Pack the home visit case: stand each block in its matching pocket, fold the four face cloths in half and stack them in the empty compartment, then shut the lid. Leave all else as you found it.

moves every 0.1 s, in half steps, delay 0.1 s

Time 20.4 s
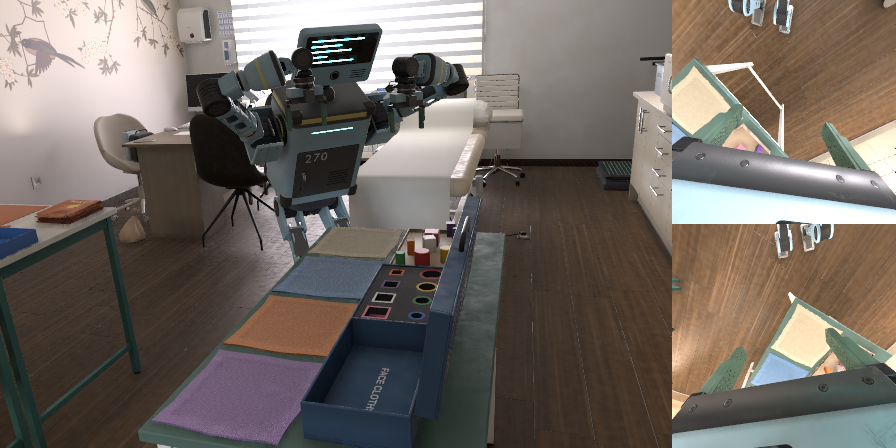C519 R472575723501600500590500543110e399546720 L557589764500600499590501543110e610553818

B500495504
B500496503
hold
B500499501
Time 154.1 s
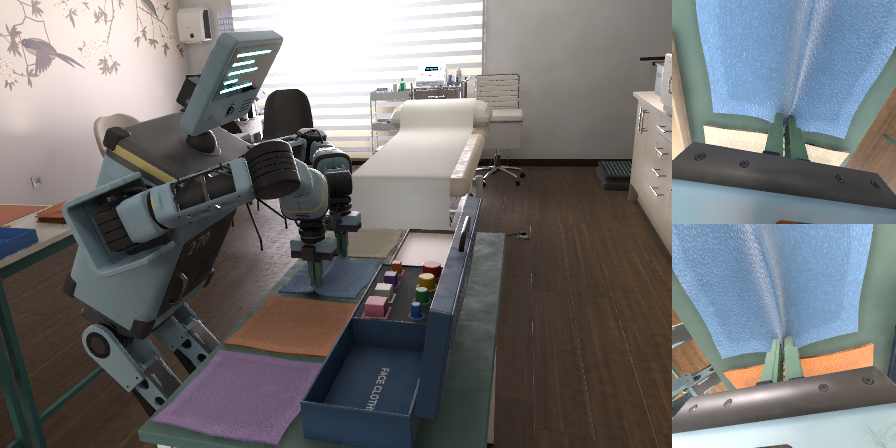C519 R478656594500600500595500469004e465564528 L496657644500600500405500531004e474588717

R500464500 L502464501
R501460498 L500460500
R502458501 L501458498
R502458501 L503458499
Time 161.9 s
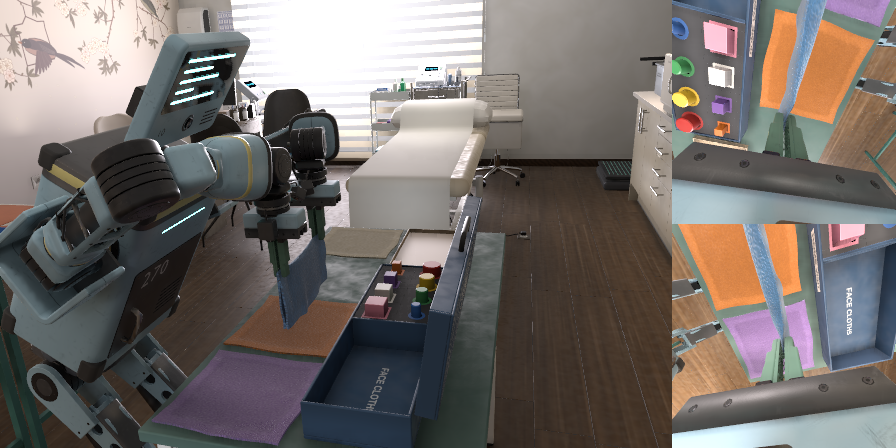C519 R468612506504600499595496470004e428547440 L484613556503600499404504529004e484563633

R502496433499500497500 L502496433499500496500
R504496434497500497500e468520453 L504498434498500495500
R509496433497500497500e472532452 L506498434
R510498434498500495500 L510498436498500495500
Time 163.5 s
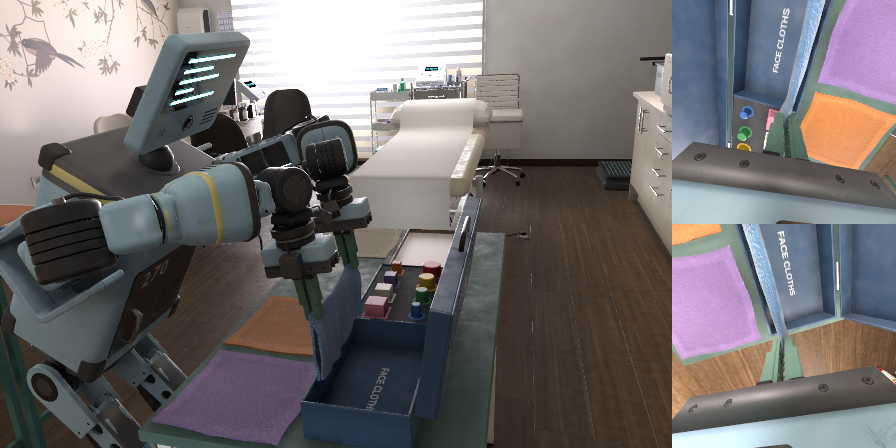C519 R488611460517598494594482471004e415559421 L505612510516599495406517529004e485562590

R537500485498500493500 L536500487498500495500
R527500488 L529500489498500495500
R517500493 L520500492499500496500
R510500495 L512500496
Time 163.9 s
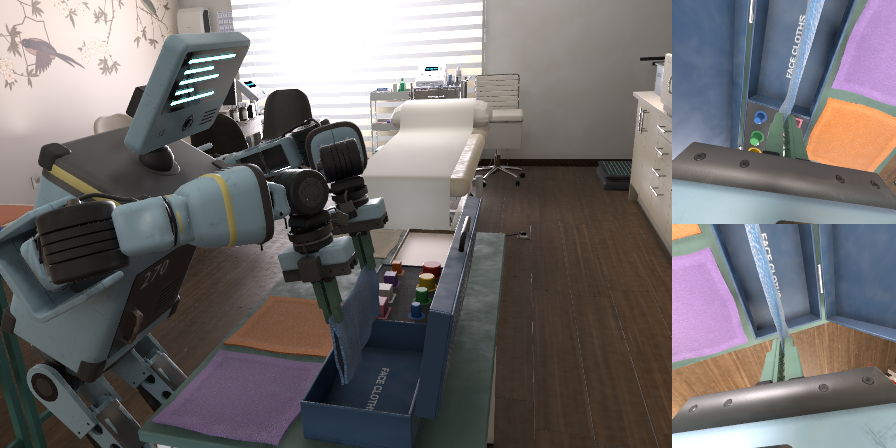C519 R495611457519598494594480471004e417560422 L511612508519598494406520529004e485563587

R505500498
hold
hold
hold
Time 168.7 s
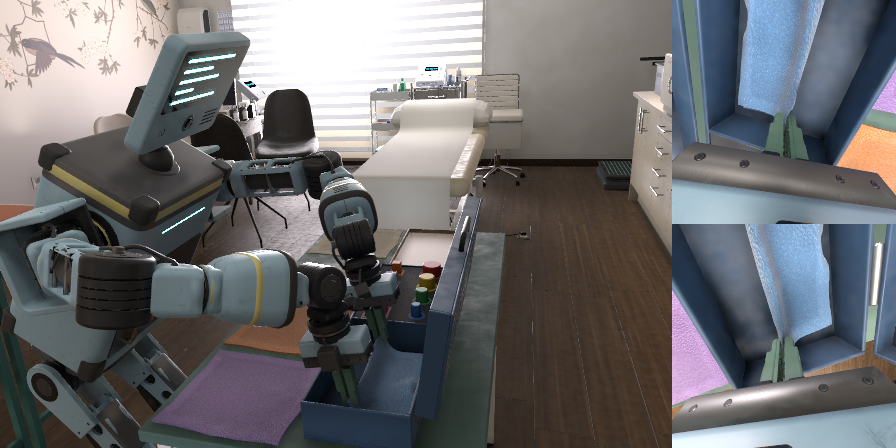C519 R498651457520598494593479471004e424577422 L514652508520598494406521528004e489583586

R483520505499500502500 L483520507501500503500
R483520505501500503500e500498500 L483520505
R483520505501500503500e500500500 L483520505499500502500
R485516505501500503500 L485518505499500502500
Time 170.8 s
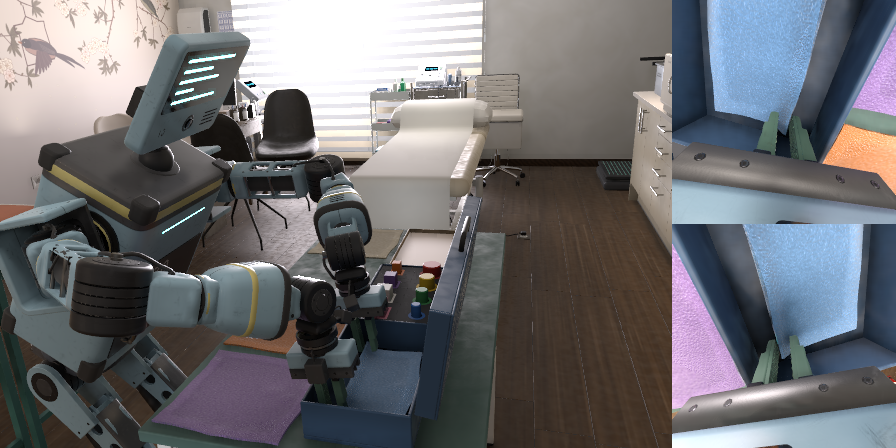C519 R492656459516599495595484472017e423578421 L508657510516599495406517529017e489585588

R496480501 L496478501502500501500
R496478501 L495476502
R493472502499500502500 L493472502
R492468504 L492470504499500502500
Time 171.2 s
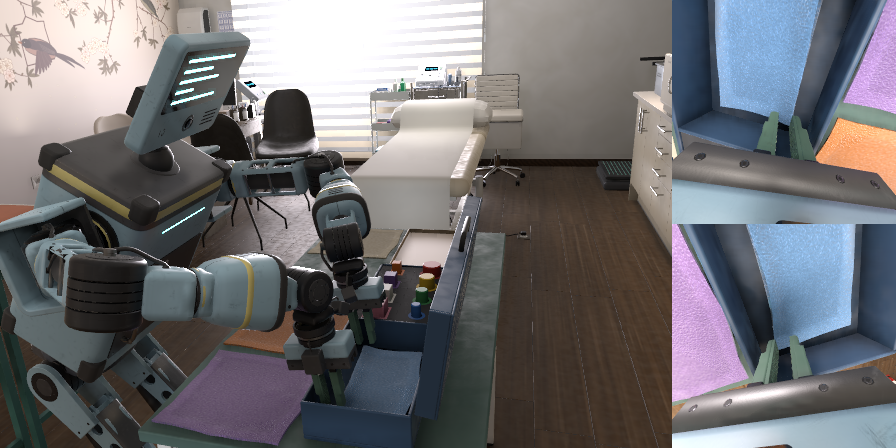C519 R491652459516599495594484472017e421576420 L507652510516599495406517529017e489582588

R492466504501500503500 L492466504501500504500
R490464503 L491464501
R491460501501500503500 L491462501501500503500
R493462502 L493462502
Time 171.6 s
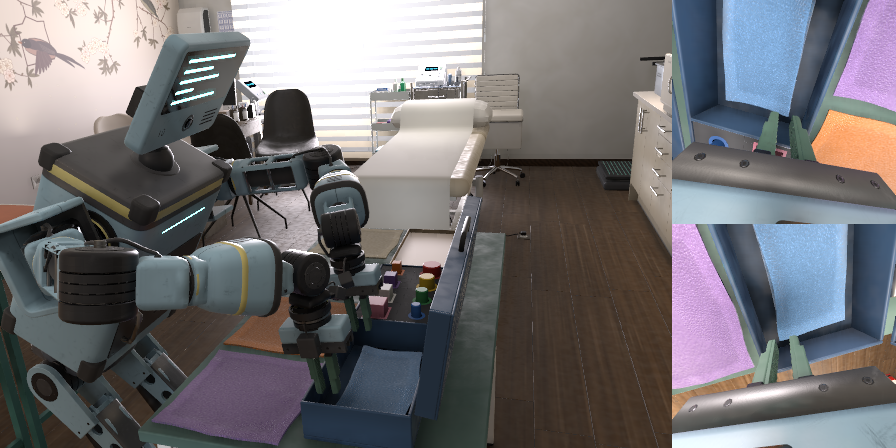C519 R489645460514599496595485472017e420573420 L505645511514599495405515529017e489579589

R497470503501500503500 L495470502
R497482501 L497482501501500503500
R500492500 L500490500
hold
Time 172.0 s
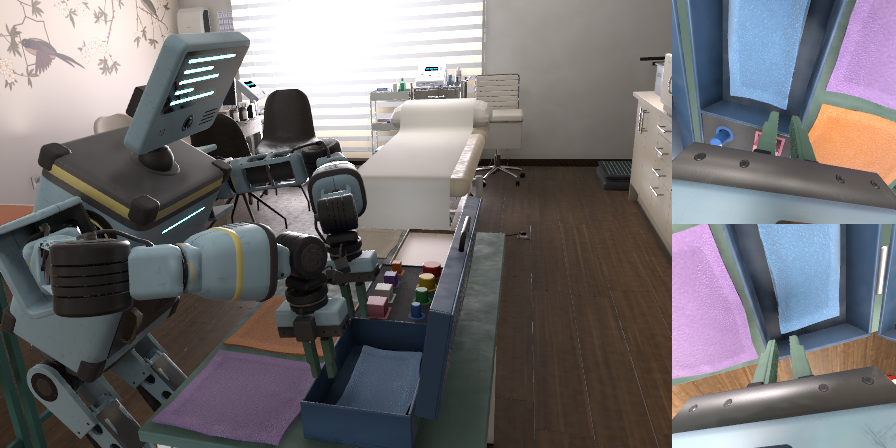C519 R488638460513599496595487472017e419571419 L504638511512599496405513529017e489576590

R500500500
hold
R497500501
R492500504 L492500504
R487498508499502502504e499492502 L485498507500500500505
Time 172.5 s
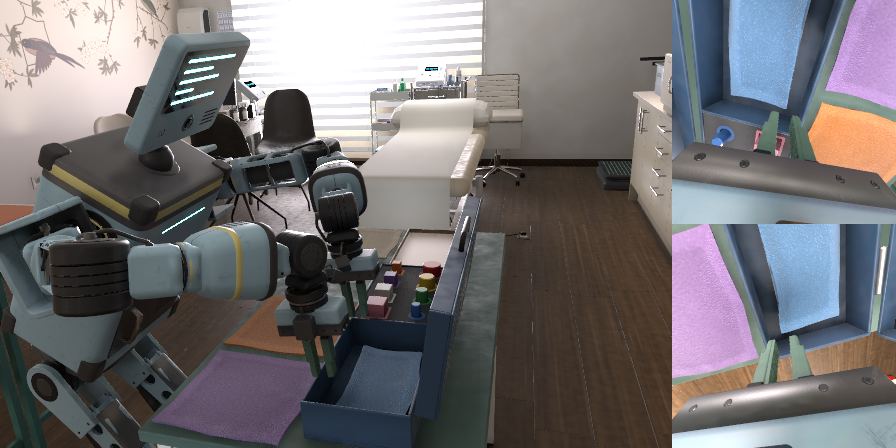C519 R488638461513599496595487472017e418571419 L504638511512599496405513529017e489575590

R476494515e494486500 L475496517
R462492523501500503506 L464494525501500503505
R451494532501500504500e491500495 L450494533502500505500e503484529
R445492542501500504506e492490497 L443494542502500505507e500482536
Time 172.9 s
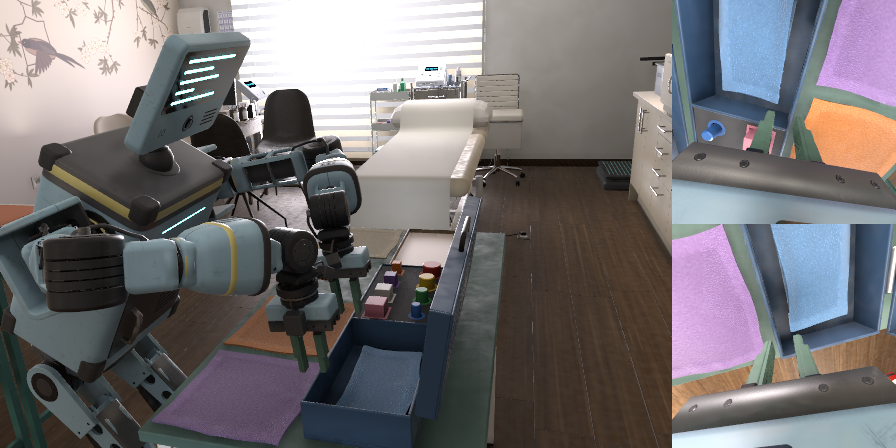C519 R481637465511599496595489471028e416569418 L497637516511599496405512529027e489573595

R448494552502500505500e499484504 L449494550502500505500
R454494558502500505507e511486512 L454496560502500505506
R464496566502500505500e524488521 L464498568502500505500
R472498573502500505506 L473498571501500504507
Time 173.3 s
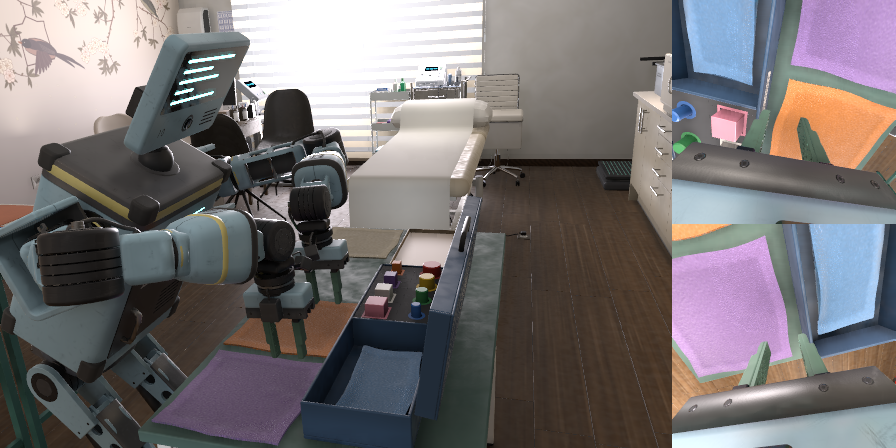C519 R470635476508600497595492471041e418565421 L486636527508600498405509529040e490571607

R476500576501500504500 L476500576501500504500
R479500578501500504506 L477500579502500505506
R481500578502500505500 L479500578502500505500
R482502576502500505504e544488549 L482502576502500505504
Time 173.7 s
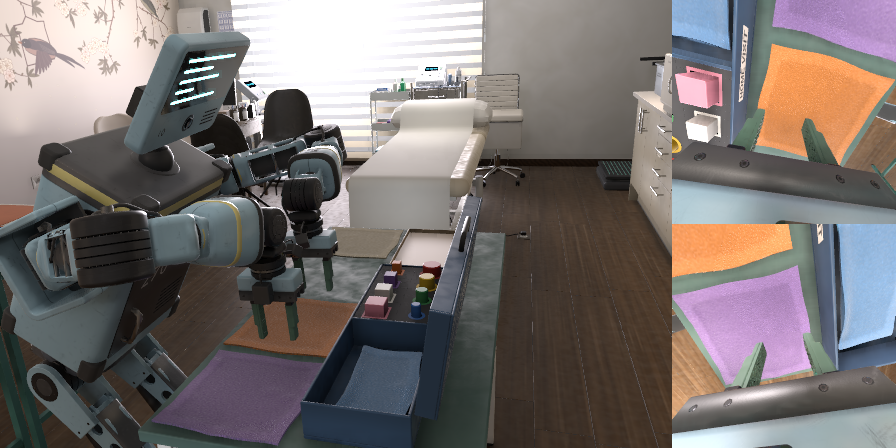C519 R465635493504600498595495471053e428564430 L481636544505600498405505529053e489571623

R483506574 L483504573502500505500e483500573
R486506571501502503500 L484506571501500504500
R490510566501502503500 L488510566501500504500
R491516562 L491516562501502503500
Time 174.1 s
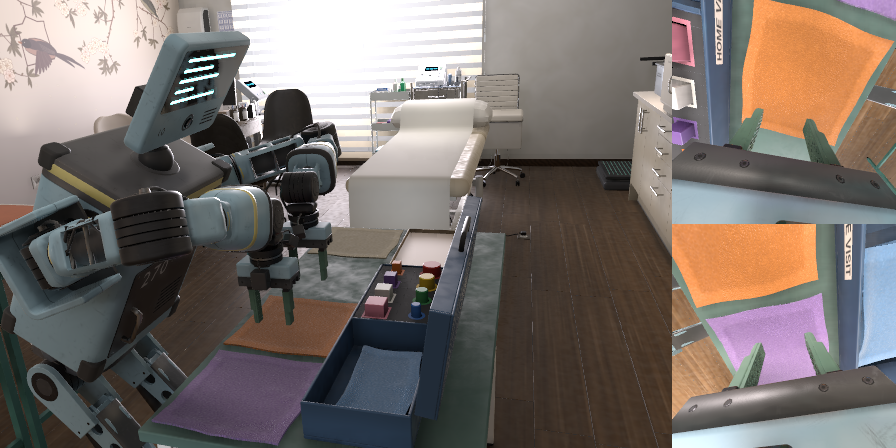C519 R461636510502600499595498470057e437562441 L477637560502600499404502529057e484573639

R492516559501500503500 L494516559
R495516556 L494516555501502503500
R496514547502502501500 L494514547
R498512537 L498512537
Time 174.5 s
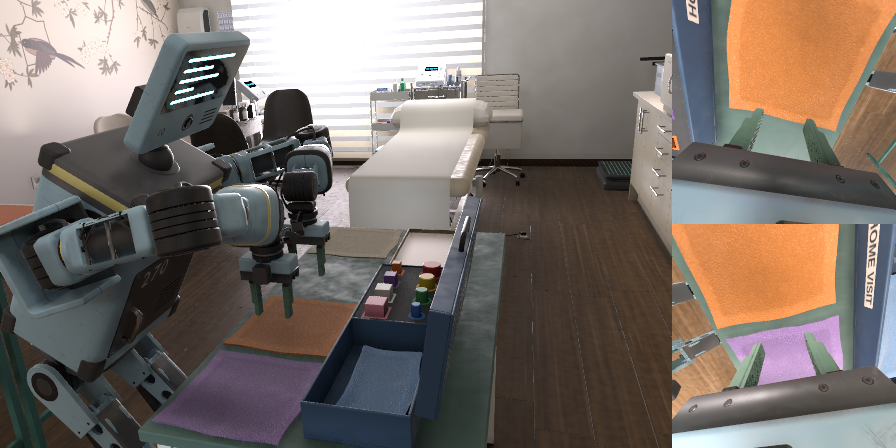C519 R460640521500600499595500470057e443563449 L476640572501600499405501531057e480576649

R498508525 L498508525
R499504515 L499504515
R500502506 L499502508
hold
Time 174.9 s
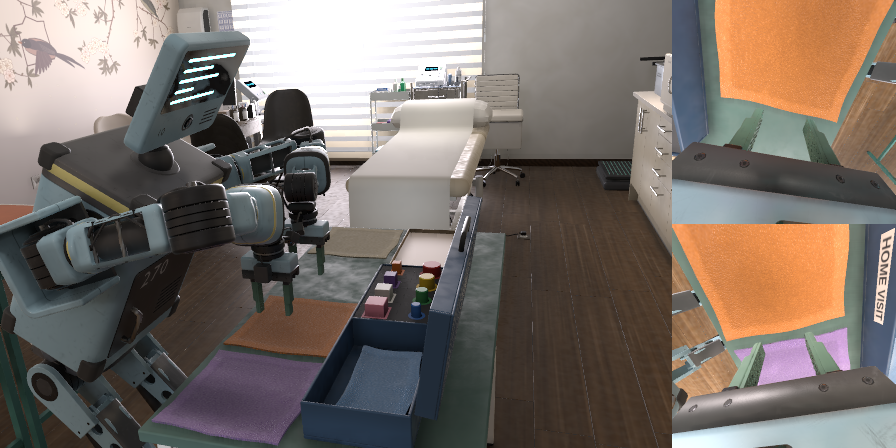C519 R459641527500600500595500469057e446565455 L475642578501600499405501531057e476578655

hold
hold
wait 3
R498506499 L501506498e501494496
R498514499e502500507 L503514499
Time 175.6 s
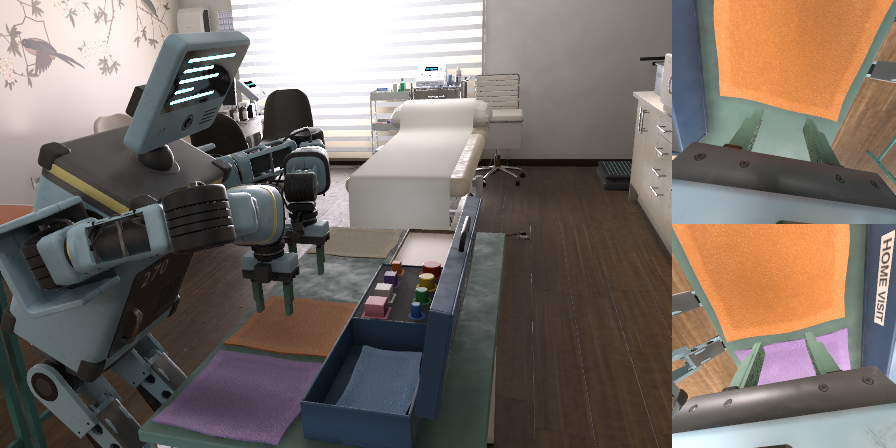C519 R459642527500600500595500469057e446565455 L475642578501600500405501531057e476578655

R498526499 L503524499
R498534499 L503534499501500503500
R497544501 L505542498
R498548499 L503548497
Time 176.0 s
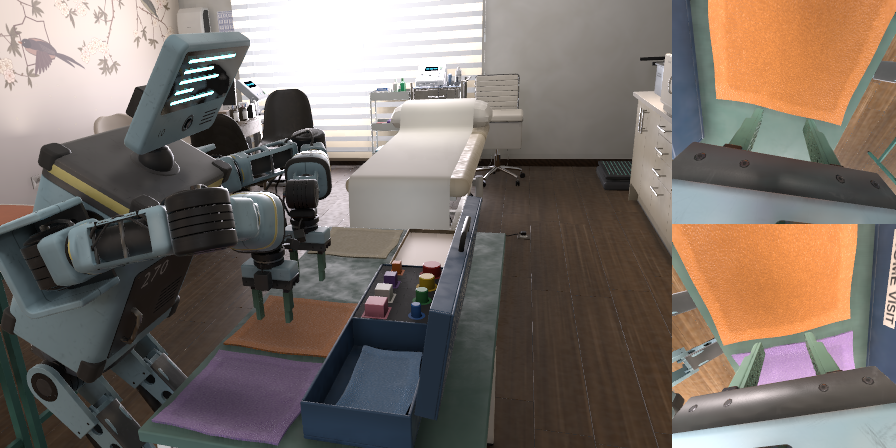C519 R459648527500600500595500469057e447568456 L476648578500600500405500531057e478581654

R498546499 L503546497
R498538499 L503538499
R498532499 L501530498
R500526500 L500526500
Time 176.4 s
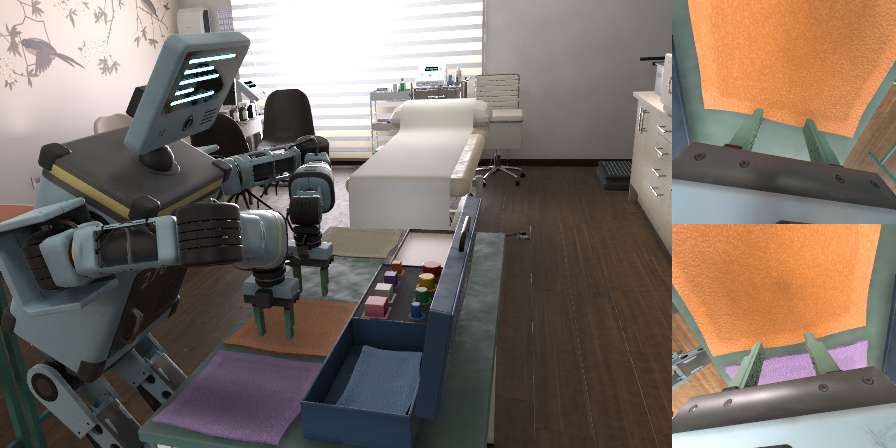C519 R459658527500600500595500469057e449574457 L477658577500600500405499531057e479586652

R500518500 L500518500
R500510500 L500510500e502500494
L500504500e501494496
hold
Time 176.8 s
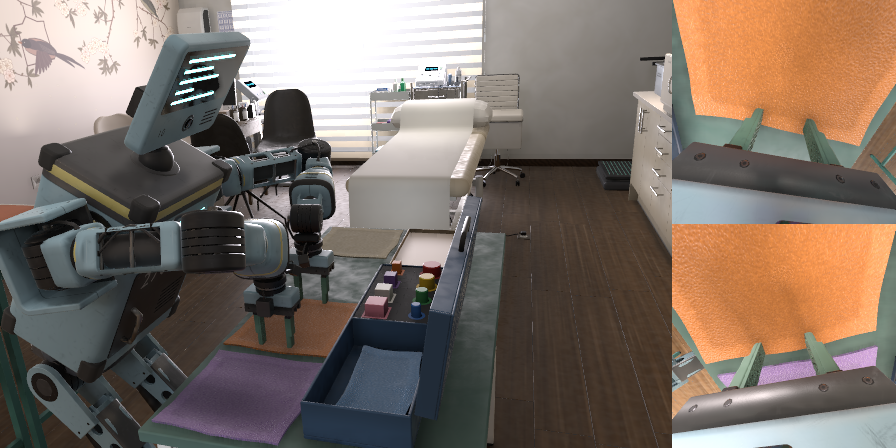C519 R459661527500600500595500469057e449575457 L477661577500600501405500531057e479586652

hold
R500500500499500502500 L500500500500502500500
hold
hold
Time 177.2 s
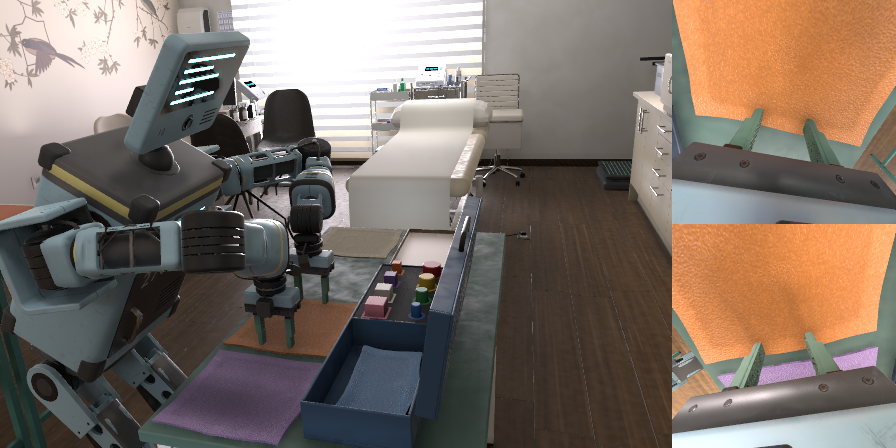C519 R459661527499600500595500469057e449576457 L477661577500600500405500532057e479586652

hold
R500504500 L500502500
R500506500 L500504500
R500506500 L500506500
R500504500 L500506500
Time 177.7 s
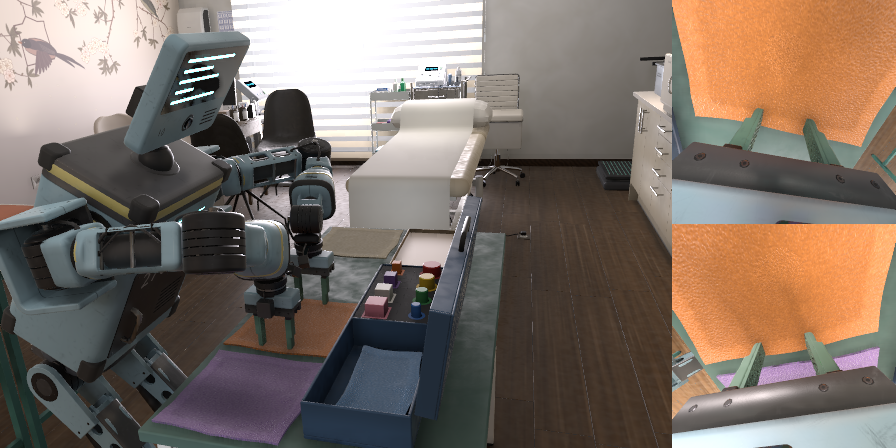C519 R459662527499600500595500469057e450576458 L477662577500600500405500532057e479586652

R500504500 L500506500
R500506500 L500504500
R500506500 L500504500
R500506500 L500506500
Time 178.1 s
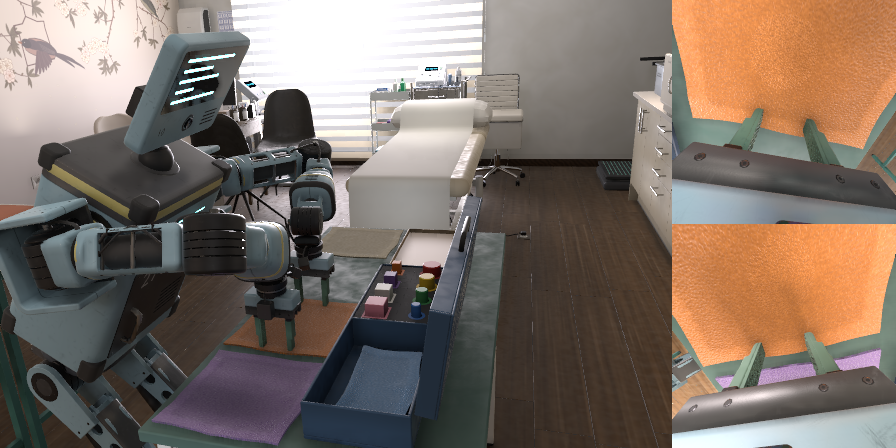C519 R459663527499600500595500469056e450577458 L477663577500600500405500532057e479587651

hold
hold
hold
R500506500500500500493 L500504500500500500493
hold
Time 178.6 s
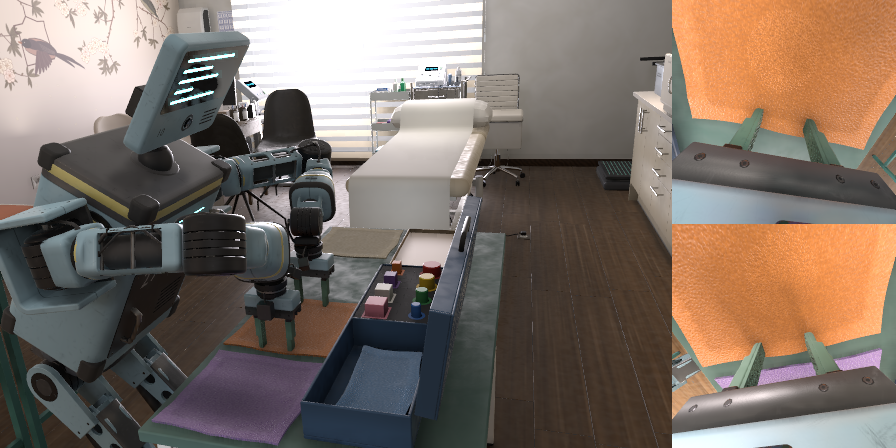C519 R459663527500600499595500469056e450577458 L477663577500600500405500532055e479587651

R500504500 L499506502
hold
R498504499502500501492 L499504502499500502490
hold
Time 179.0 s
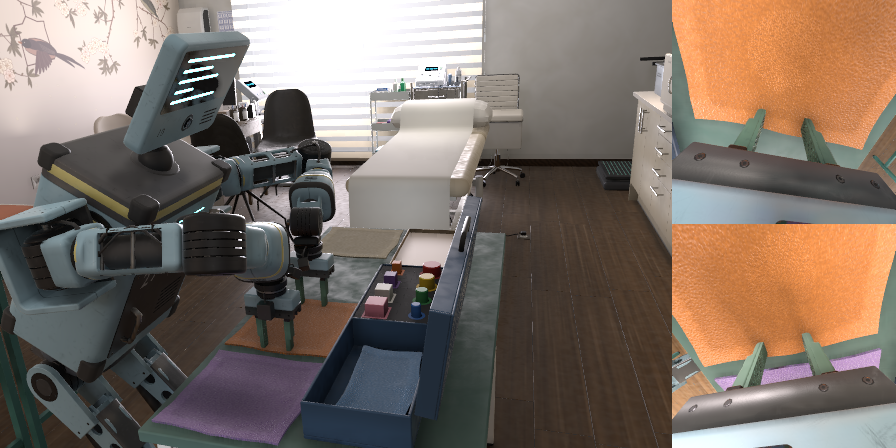C519 R459663527500600500595500469044e450577457 L477663577500600500405500532044e479587652

R500506500
hold
R498504499499500502490 L500506500502500501493
hold
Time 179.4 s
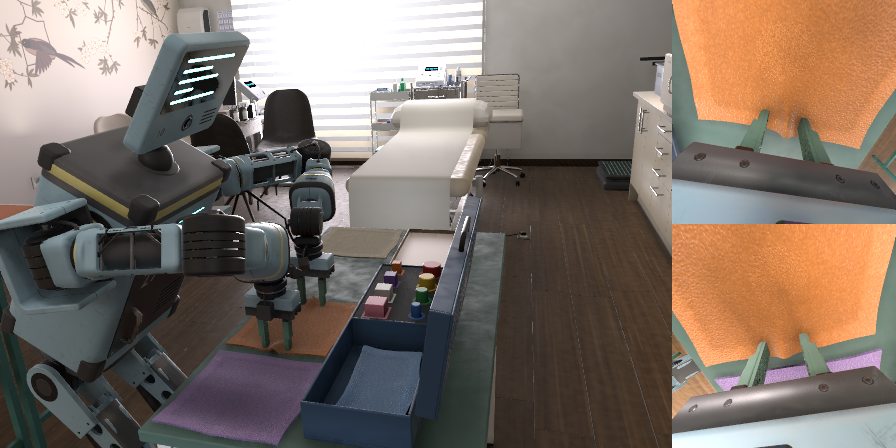C519 R459663527500600500595500469036e450577457 L477663577500600500405500532036e479587652

R500506500
R500506500500500500500
R500506500500500500492 L499504502500500500490
hold
R498504499 L499506502
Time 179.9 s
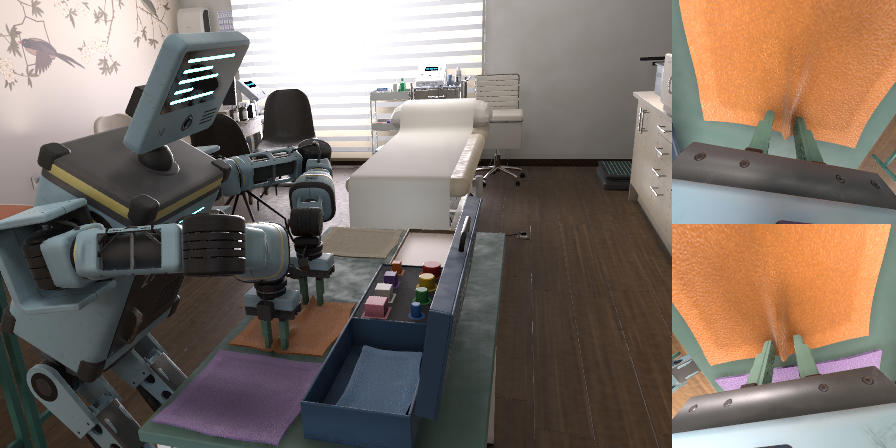C519 R459663527500600500595500469026e450577457 L477663577500600500405500532026e479587652

hold
R500506500500500500492 L499506502499500502492
hold
L500504500
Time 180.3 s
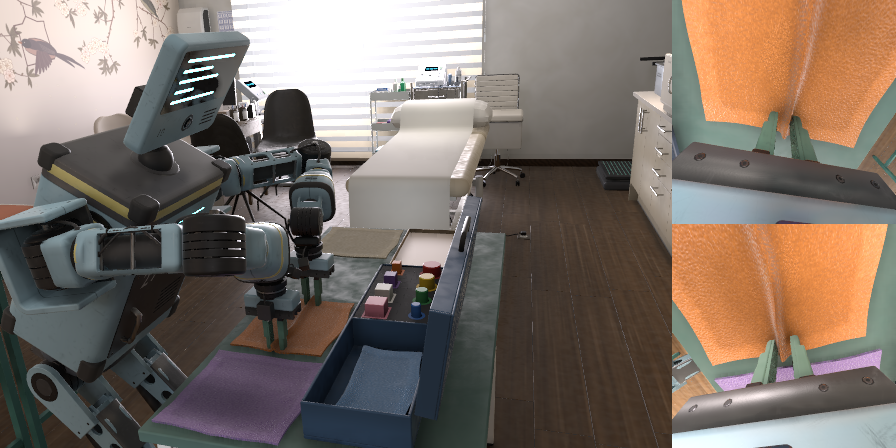C519 R459663527500600500595500469019e450577457 L477663577500600500405500532019e479587652

hold
R498506499499500502490 L500506500502500501491
hold
R500504500
hold
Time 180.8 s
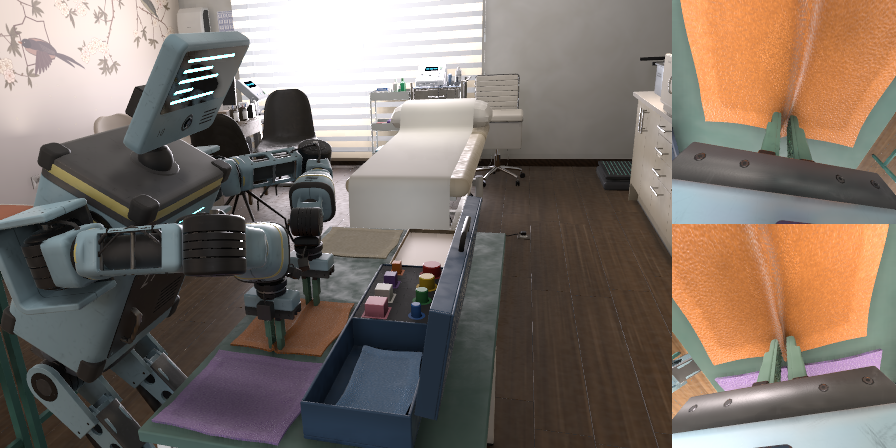C519 R459663527500600500595500469009e450577458 L477663577500600501405500532010e479587651

R500506500500500500495 L500506500500498500495
R500506500500500500495 L500506500500498500495
L502504501
hold
L502506501
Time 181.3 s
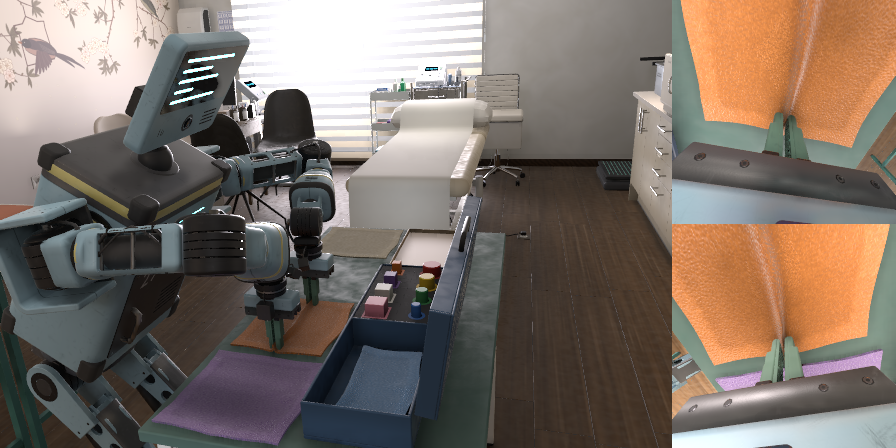C519 R458663527500600500595500469005e450577458 L477663577500600501405500531005e479587651

R501506498500500500490 L502506501500500500490
hold
R501504498
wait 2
R501502498 L502502501
R501498498 L502498501
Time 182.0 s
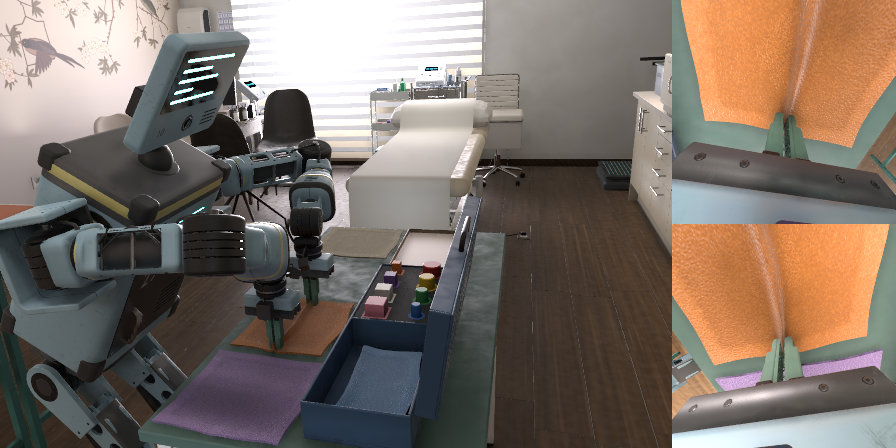C519 R458663527500600500595500469004e450577457 L477663577500600500405500531005e479587651

R501492498 L502492501
R501484498 L502484501
R500476500 L500478500
R500472500 L500474500
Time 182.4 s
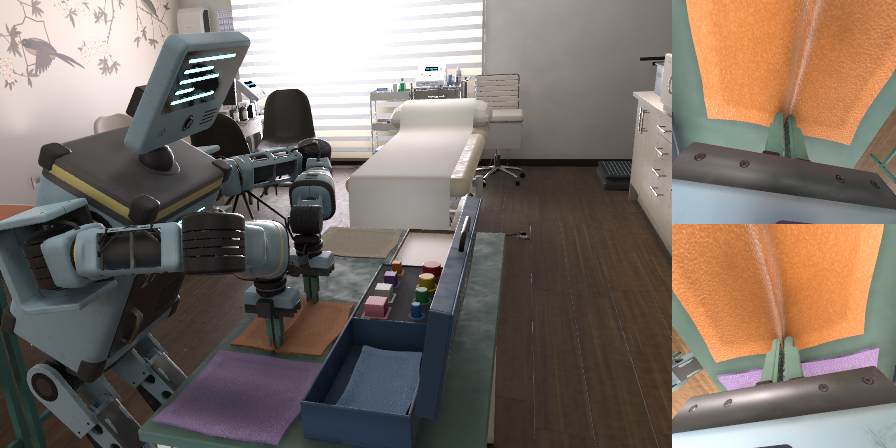C519 R459661527500600500595500469004e449576457 L477661577500600500405500531004e479586652

R500470500 L500470500
R500466500 L502466501
R502462501 L500462500
R502460501 L500458500
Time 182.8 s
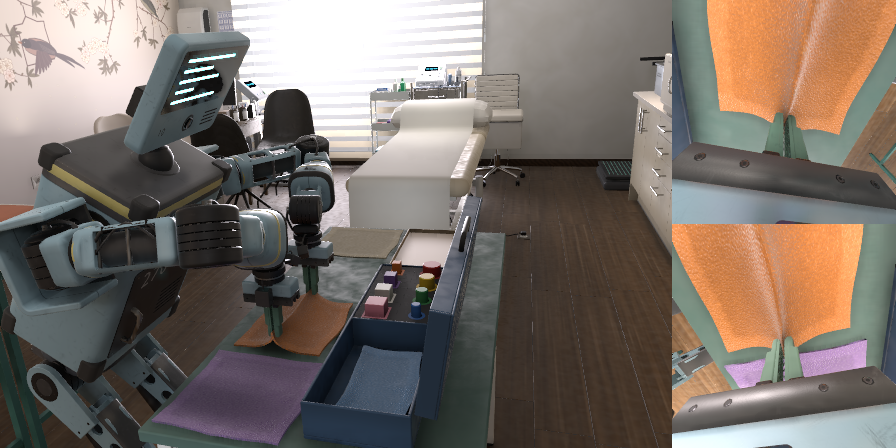C519 R459653527500600500595500469004e448571456 L477654577500600500405500531004e478582653

R500458500 L502458501
R501456498 L500458500e497476503
R503456499e493484495 L500456500e495474502
R503456499e491474497 L502456501e493476502
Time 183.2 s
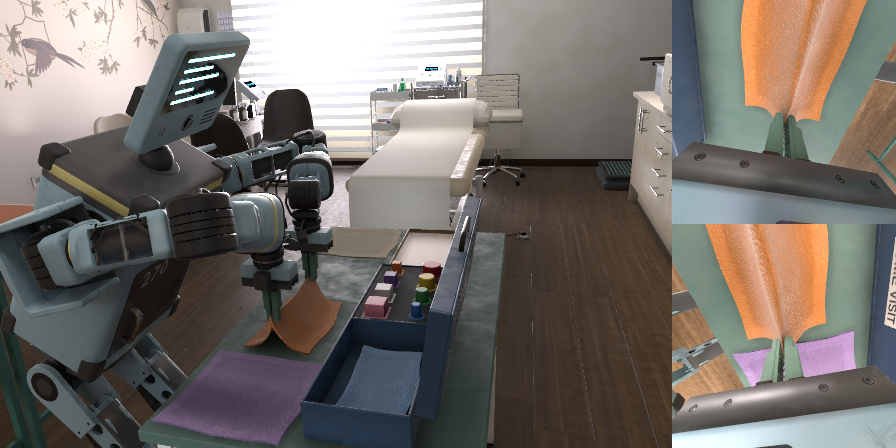C519 R459643527500600500595500469004e446566454 L477644577500600500405500531004e477577654

R500458500e489470500 L502458501
R500456500 L501456498
R502454494 L502456494
R504456489 L504456489
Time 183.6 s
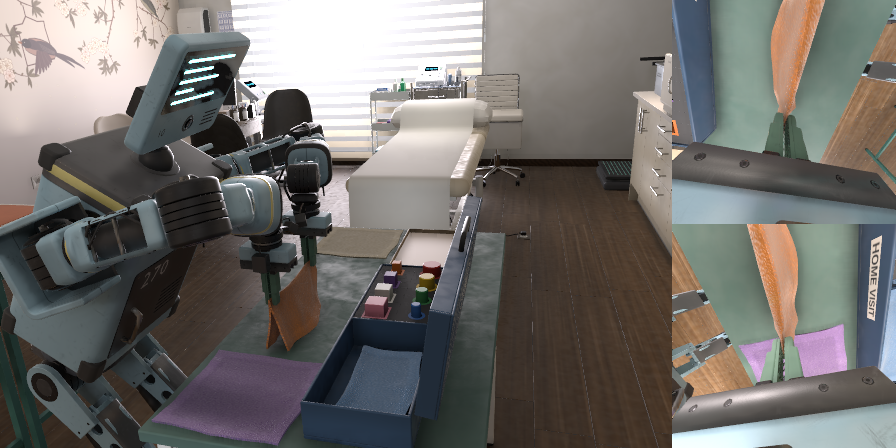C519 R459633527500600500595500469004e443560453 L477634577500600500405500531004e476573654

R504456482 L504456482
R503454480 L503454480
R502454475 L503454478
R504456476 L504456476e507472475
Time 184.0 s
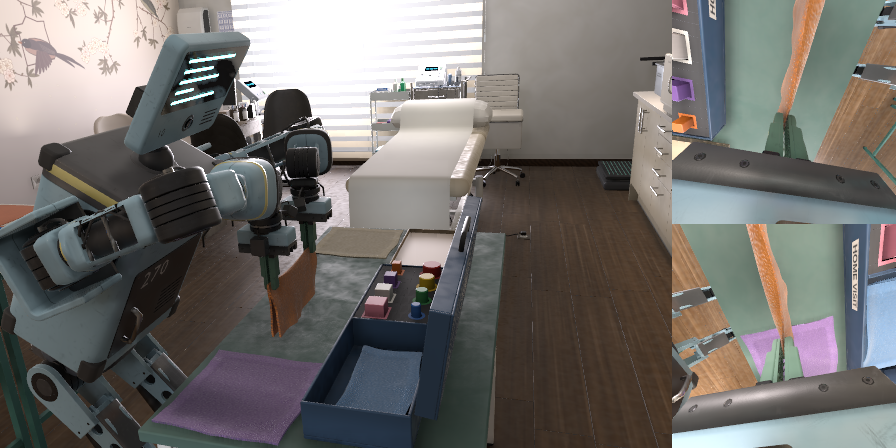C519 R460623523500600500595500469004e439556449 L478624573500600500405500531004e477568650

R503460478 L504460476e505470474
R503464480 L503466480
R503476486 L502476488
R501486492 L503484492
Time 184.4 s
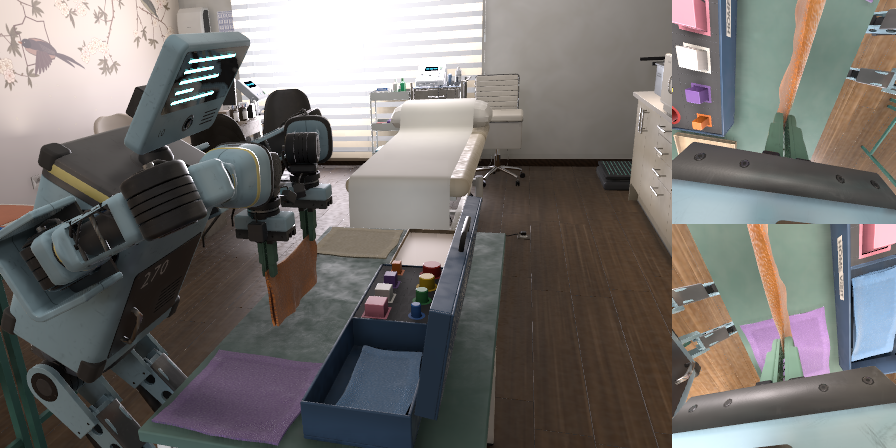C519 R460615519500600500595500469004e436554446 L478616569499600500405499531004e478564646

R501494496
hold
R500500500
hold
